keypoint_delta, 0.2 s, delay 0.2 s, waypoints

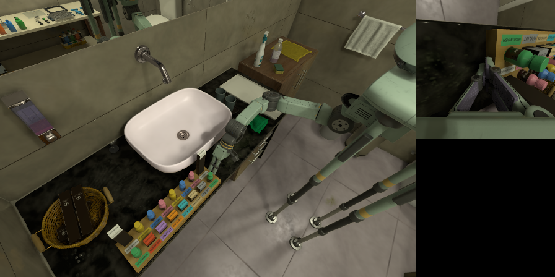R 83 838 464, -34 85 -40, -56 -52 -64, 0. Base. Camera 864, 6 78 62, 100 -7 0

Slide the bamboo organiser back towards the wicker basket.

R456501448501501502495496497 B501500500
